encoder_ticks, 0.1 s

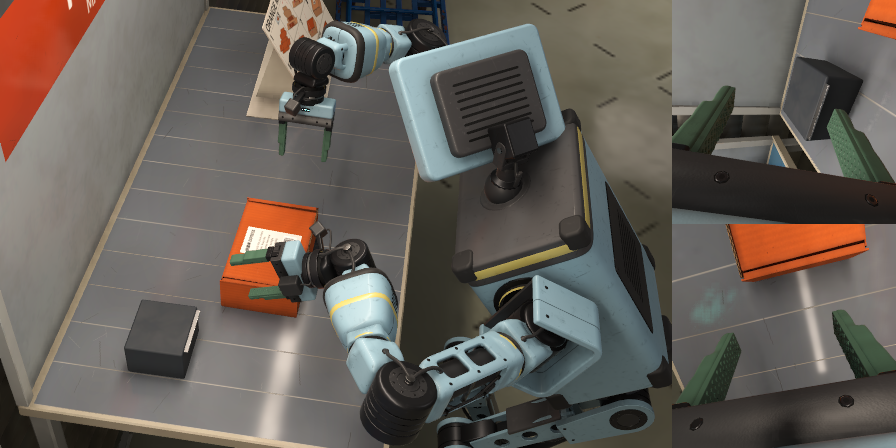R joints 147 40 -91 88 115 -92 -37, 556 -179 981, 1 25 -97, 100 -2 1, 80. L joints 150 50 -105 129 35 -74 1, 600 192 983, 93 -3 -37, -37 1 -93, 80. Torso joints 264. Base. Camera 358 1262 2213, 6 -71 -70, -99 -14 6
3726,2502,1017,3055,3361,1005,1626,80,3753,2616,851,3520,2443,1211,2061,80,264,0,0,2048

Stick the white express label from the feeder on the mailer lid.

done
